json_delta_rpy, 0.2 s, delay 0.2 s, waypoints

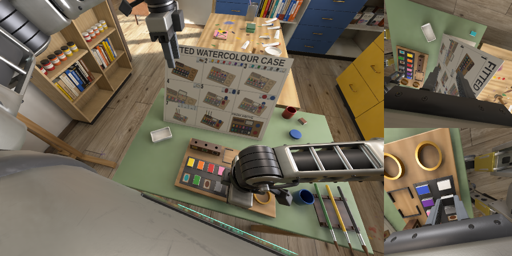R 230 -58 50, 0 0 -100, -100 -6 0, 29. L 476 218 271, 2 -12 -99, 99 14 0, 42. Base. Head 20 56. Camera 107 24 510, 53 19 -83, 34 -94 0

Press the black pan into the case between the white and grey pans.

{"right": {"position": {"x": 0.0, "y": 0.0, "z": -2.0}, "rotation": {"roll": 0.1, "pitch": 0.0, "yaw": 0.1}, "grip": 0.00}, "left": {"position": {"x": 64.0, "y": 87.2, "z": 30.0}, "rotation": {"roll": -1.6, "pitch": -0.2, "yaw": 1.4}}, "base": {"forward": -0.7, "left": 0.1, "turn_left": 0.0}, "head": {"pan": -0.1, "tilt": 0.0}}
